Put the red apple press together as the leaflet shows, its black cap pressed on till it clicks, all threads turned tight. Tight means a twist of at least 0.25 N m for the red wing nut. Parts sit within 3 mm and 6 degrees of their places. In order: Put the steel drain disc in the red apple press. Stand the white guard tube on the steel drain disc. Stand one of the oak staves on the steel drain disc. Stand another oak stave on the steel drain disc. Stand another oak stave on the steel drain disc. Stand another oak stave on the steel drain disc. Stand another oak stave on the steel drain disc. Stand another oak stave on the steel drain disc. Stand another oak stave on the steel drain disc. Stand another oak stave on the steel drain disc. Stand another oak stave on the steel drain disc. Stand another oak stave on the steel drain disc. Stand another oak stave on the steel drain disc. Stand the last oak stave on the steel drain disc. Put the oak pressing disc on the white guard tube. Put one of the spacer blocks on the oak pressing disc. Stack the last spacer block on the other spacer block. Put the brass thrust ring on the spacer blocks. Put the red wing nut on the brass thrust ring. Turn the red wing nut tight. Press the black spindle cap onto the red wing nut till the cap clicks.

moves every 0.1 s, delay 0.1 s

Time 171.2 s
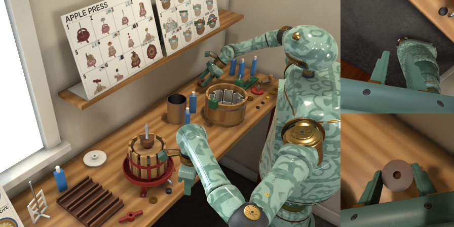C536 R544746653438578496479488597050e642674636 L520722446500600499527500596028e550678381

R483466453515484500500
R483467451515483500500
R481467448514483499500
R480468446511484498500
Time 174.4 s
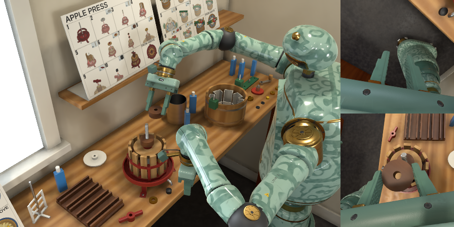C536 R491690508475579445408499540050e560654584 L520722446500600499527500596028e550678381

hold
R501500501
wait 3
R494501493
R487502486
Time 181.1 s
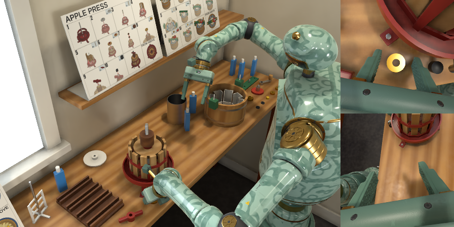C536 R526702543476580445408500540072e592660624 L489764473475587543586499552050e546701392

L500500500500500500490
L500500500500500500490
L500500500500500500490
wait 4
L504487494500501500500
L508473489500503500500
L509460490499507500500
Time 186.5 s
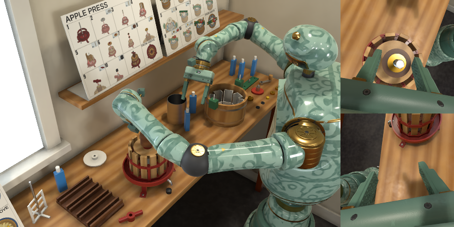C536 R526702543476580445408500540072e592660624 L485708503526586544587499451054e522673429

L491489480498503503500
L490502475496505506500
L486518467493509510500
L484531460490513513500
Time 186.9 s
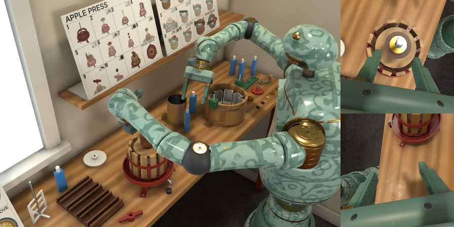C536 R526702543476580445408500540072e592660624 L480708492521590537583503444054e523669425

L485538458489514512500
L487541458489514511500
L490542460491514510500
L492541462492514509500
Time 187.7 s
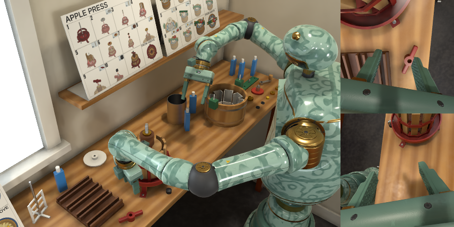C536 R526702543476580445408500540072e592660624 L472740462507599510556504417054e526677414

L496535471493510505500
L497527478495508504500
L498515487
hold
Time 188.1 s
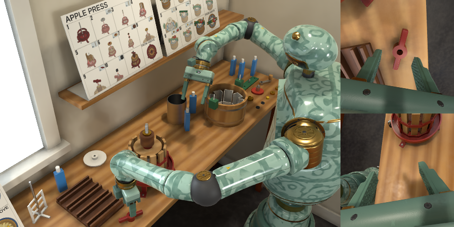C536 R526702543476580445408500540072e592660624 L470754451502600501544500410054e528682411

hold
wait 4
L501500501
hold
hold
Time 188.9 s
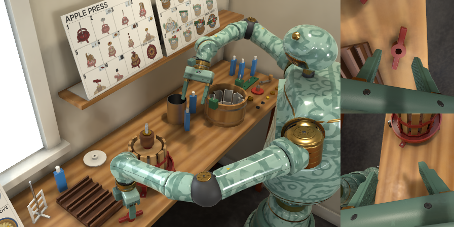C536 R526702543476580445408500540072e592660624 L470755451501600501544500410054e528682411

L501499500
L501500500
L501508499
L501518499499500500500
L501522499
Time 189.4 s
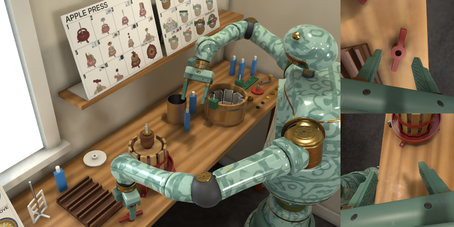C536 R526702543476580445408500540072e592660624 L470757451502600500544500410054e528683411

L501521499
L502513499
L501504500500499500500
hold
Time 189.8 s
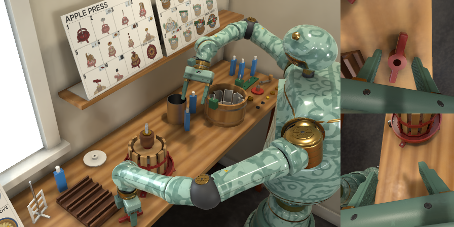C536 R526702543476580445408500540072e592660624 L471764451502600500544499410054e528687413

hold
L501499500500500501460
L501500500500500501460
L500500499500500500460
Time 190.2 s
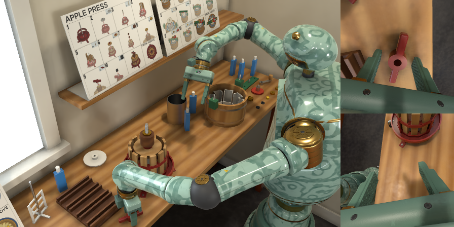C536 R526702543476580445408500540072e592660624 L471764451501600500545499410054e528687412

hold
L500499500
hold
L501499500500500500470
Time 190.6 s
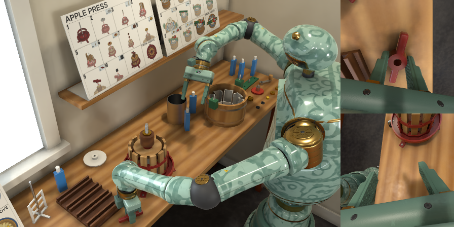C536 R526702543476580445408500540072e592660624 L471764451501600500545499410030e528687413

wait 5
L501485502
L502469505500499500500
L506454513500495500500
L510447522500492500500
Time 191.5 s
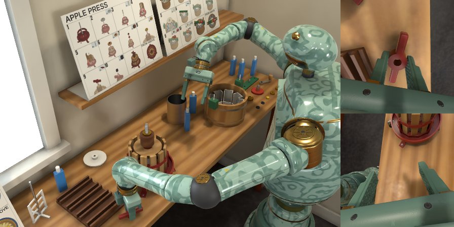C536 R526702543476580445408500540072e592660624 L471756452501600500546499411030e528682411

L512443528500490500500
L512442531500490500500e496477506
L513444532500490499500
L513444533500489499500
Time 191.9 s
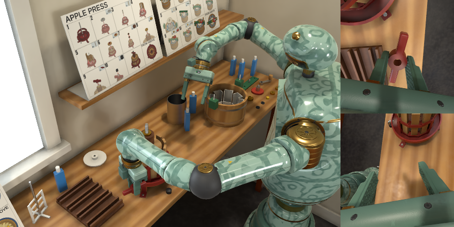C536 R526702543476580445408500540072e592660624 L475736462500600500556500417030e527674412

L514447534500489500500
L514451534500491500500
L512461529500493500500
L510468525500493500500
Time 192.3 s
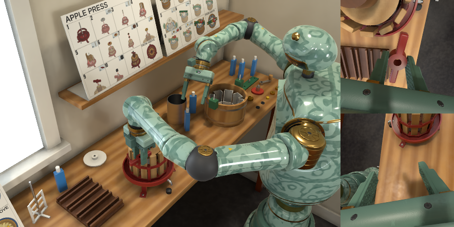C536 R526702543476580445408500540072e592660624 L480714476500600499568499427030e525663418

L510468528500492500500
L510465534500490500500
L509468536500489500500
L506476530500489500500
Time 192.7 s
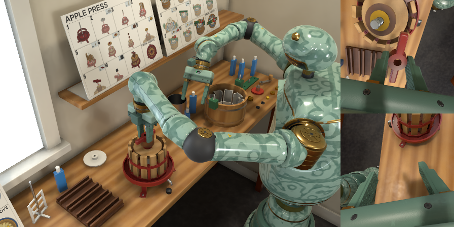C536 R526702543476580445408500540072e592660624 L484701488501600499576499435030e524656428

L503486517500493500500
hold
L500499500
hold
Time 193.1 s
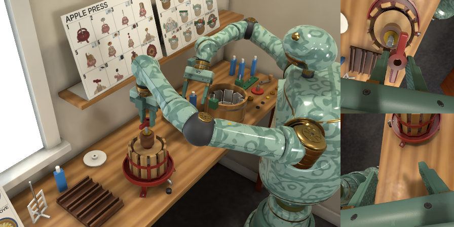C536 R526702543476580445408500540072e592660624 L486694496501600499582499443030e524652436

hold
hold
L498501507
L496503515
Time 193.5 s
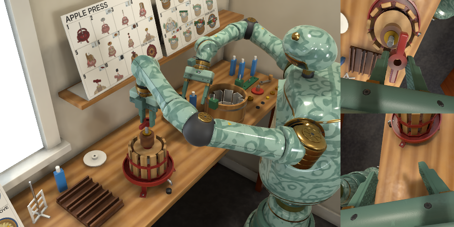C536 R526702543476580445408500540072e592660624 L486694496501600499582499443030e524652436

L496505515
L498504509
L499504503
L500504501
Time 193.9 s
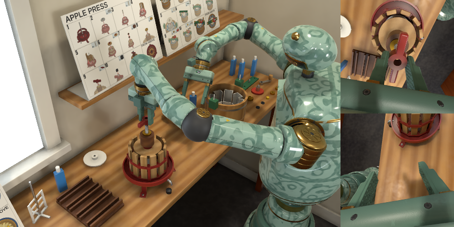C536 R526703544476580445408500540072e592660624 L484696501501600498582498443030e523653442

L501506500
L501506500
L501504500
L500502500
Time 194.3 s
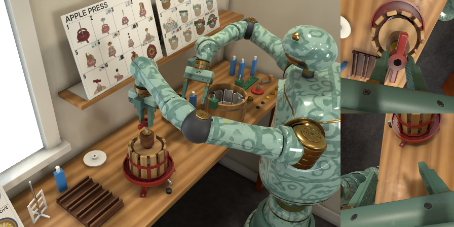C536 R526702543476580445408500540072e592660624 L484699501501600499582499443030e523654442

hold
hold
L501508500
L501516500
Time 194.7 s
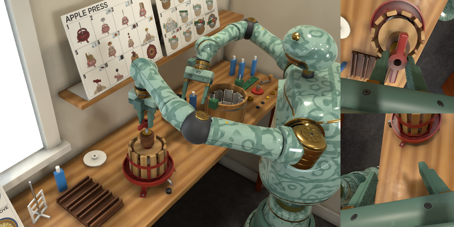C536 R526702543476580445408500540072e592660624 L484700501501600499582499443030e523654442

L501517500500501500500
L500512500500503500500
L501506500500511500500
L500502501500520500500
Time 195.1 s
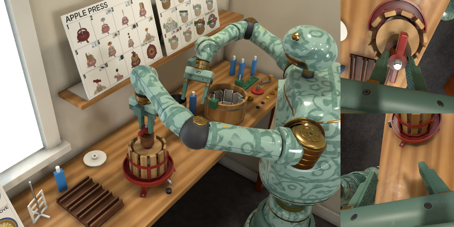C536 R527702543476580445408500540072e592660624 L484706501501600499580499440030e522658440

L500502501500529500500e500501500
L500502501500534500500
L500502501500531500500
L500501501500523500500
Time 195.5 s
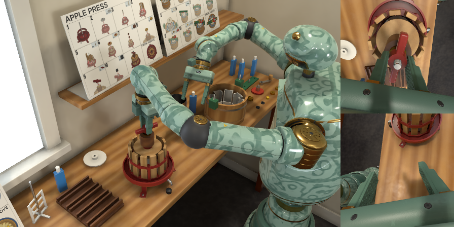C536 R527702543476580445408500540072e592660624 L484706501501600499550499413030e522658441

L501501501500513500500
hold
hold
L501502501500501500540
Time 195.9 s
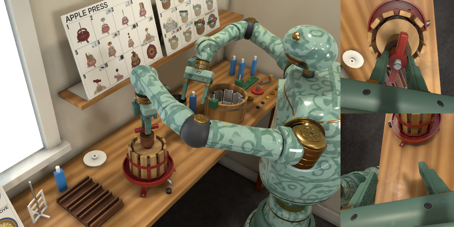C536 R526702543476580445408500540072e592660624 L484706501501600499536499407030e523657441

L501502501500501500540
L500501500500500500540
L500499499500500500522
hold
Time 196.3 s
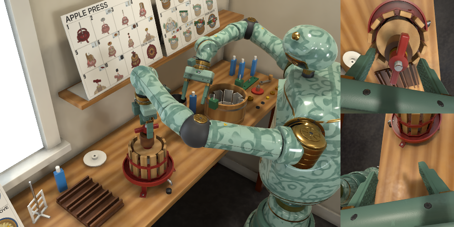C536 R526702543476580445408500540072e592660624 L484706502501600499535499406090e522657441

hold
L501500499
L505501494
L508503489501500500500
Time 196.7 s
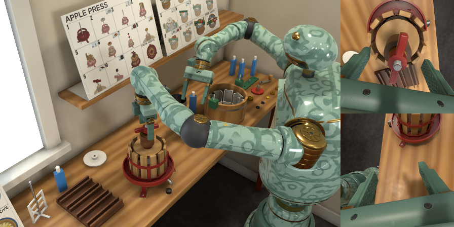C536 R526702544476580445408500540072e592660624 L485707501501600499535499406090e522657439

L507502490
hold
hold
hold
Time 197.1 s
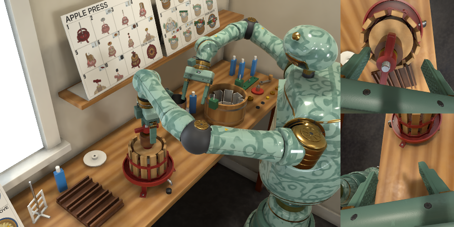C536 R526702543476580445408500540072e592660624 L486707498501600500535500406090e523658435

hold
L513499500
L526499499
L532499486500499500500
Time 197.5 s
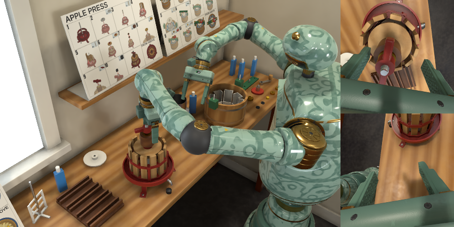C536 R526702543476580445408500540072e592660624 L489707498501600500535499406090e523658435

L528499470
L509499458
L489499456
L469500469
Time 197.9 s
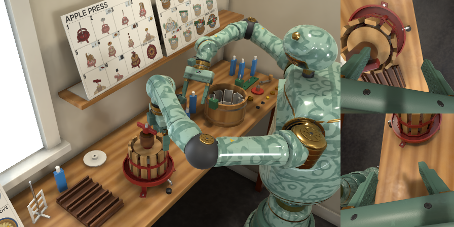C536 R527702543476580444408500540072e592660624 L495707484500600500535500406090e526658418

L457500490
L458500515
L470499534e489501549
L493499544e493503543
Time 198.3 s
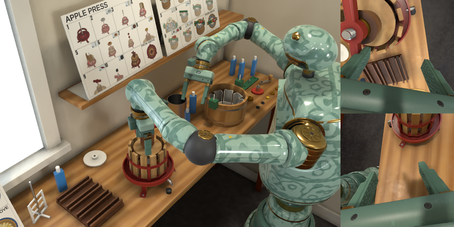C536 R526702543476580445408500540072e592660624 L481707485502600500535499406090e524657424

L515499543
L535499528
L545500508
L541500483
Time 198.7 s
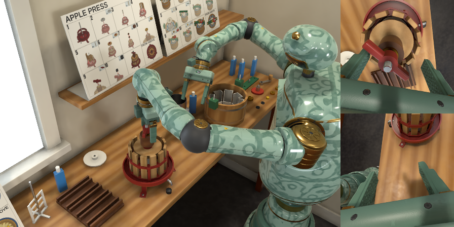C536 R526703544476580445408500540072e592660624 L488707499501600499536499407090e523658436

L529499464
L506499455
L484499457
L465500474
